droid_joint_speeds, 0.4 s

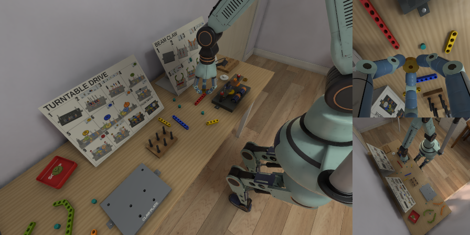R joints -6 16 117 -1 35 -115, 398 45 846, 1 1 -100, -52 85 0, 20, tips 0 -19 146, 15 9 146, -16 9 146. Torso joints 193. Base. Camera 108 572 1355, 44 -48 -76, -79 -62 -6

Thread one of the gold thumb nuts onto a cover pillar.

[0.33, -0.22, 0.38, 0.10, -0.17, -0.98, 0.96, 0.000, 0.000, 0.000, 0.000, 0.000, 0.000, 0.000, 0.000, 0.000, 0.000, 0.000, 0.000, 0.000]
